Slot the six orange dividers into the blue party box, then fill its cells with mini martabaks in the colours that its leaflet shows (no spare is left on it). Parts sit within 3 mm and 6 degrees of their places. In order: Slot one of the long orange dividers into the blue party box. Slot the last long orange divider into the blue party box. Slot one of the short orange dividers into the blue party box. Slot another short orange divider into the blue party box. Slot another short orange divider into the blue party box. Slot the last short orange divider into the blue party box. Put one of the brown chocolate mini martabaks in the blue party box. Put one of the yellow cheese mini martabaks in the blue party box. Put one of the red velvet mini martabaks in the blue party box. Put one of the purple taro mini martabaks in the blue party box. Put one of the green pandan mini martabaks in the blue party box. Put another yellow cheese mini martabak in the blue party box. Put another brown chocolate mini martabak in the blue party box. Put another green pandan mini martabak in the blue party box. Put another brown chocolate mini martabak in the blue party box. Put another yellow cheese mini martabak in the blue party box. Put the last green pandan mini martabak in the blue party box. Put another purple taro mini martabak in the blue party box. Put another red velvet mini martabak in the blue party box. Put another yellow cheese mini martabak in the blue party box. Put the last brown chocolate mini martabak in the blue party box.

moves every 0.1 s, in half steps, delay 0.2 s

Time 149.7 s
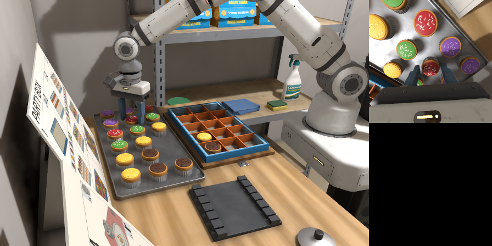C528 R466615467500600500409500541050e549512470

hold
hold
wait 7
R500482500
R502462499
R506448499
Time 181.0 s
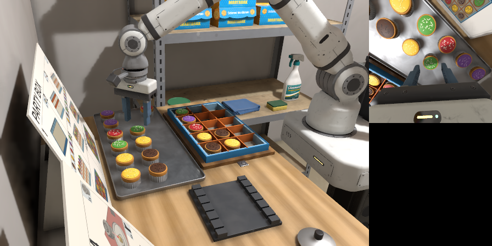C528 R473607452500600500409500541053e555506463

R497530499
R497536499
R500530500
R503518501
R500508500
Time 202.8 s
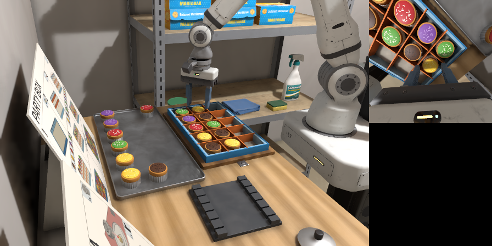C528 R517608486500600500409500541053e585485478

R430484427
R424488423
R423492422
R425496423
R425498423
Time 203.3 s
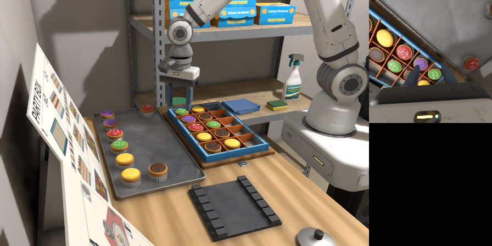C528 R499604467500600500409500541053e574491470

R425500423
R425502421
R425504421
R425506423
R429508425
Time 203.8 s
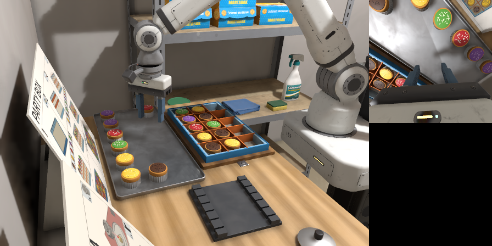C528 R479604446501600500409500541053e560502461

R434510432
R448512447
R466512465
R483506484
hold
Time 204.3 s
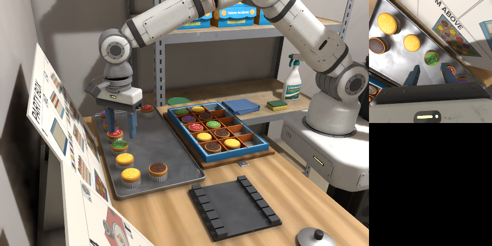C528 R464607430500600500409500541053e548516453

hold
hold
R501516502
R501532502
R501538502
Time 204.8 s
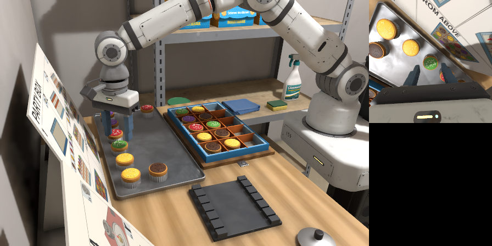C528 R463608430500600500409500541053e547517452

R501530502
R502518499
hold
R500500500
R501498502500500500489
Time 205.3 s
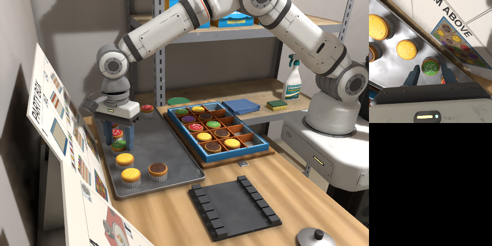C528 R463615430500600500409500541053e546519452

hold
hold
R500500500
hold
hold
hold
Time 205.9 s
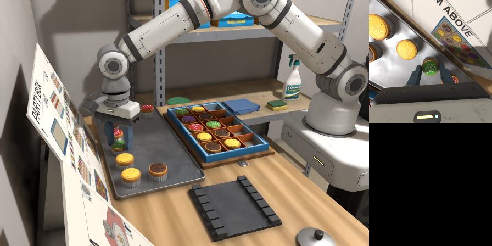C528 R463615430500600500409500541042e546519452

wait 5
R500482500
R502462499
R509448500
R521448501
R549460505
R579476509
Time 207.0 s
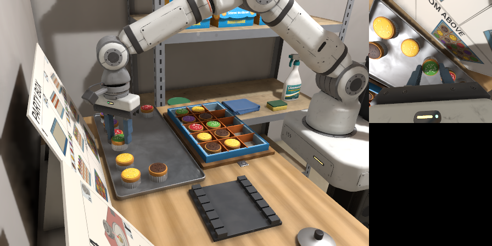C528 R465607430500600500409500541042e550514453

R603484511
R610488512
R612492511502500499500
R612496511
R612498511
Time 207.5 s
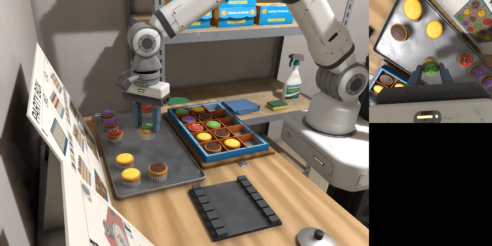C528 R488601432500600500409500541042e568496456

R612498513
R612498513
R612500511
R612502511
R612506511
